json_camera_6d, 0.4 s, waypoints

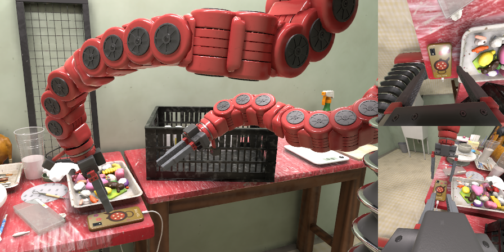R -71 105 892, -78 58 -24, -45 -26 85, 26. L -218 191 841, 30 88 38, -38 -26 89, 80. Camera 484, 1 -96 -27
{"right": {"position": [-0.071, 0.105, 0.892], "rotation": [-0.437, -0.769, -0.467, -0.455, -0.260, 0.852], "gripper": 0.026}, "left": {"position": [-0.218, 0.191, 0.841], "rotation": [-0.877, 0.407, -0.256, -0.378, -0.257, 0.889], "gripper": 0.080}}

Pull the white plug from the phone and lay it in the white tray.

{"right": {"position": [-0.071, 0.105, 0.892], "rotation": [-0.437, -0.769, -0.467, -0.454, -0.260, 0.852], "gripper": 0.026}, "left": {"position": [-0.201, 0.244, 0.863], "rotation": [-0.882, 0.400, -0.249, -0.370, -0.260, 0.892], "gripper": 0.080}}
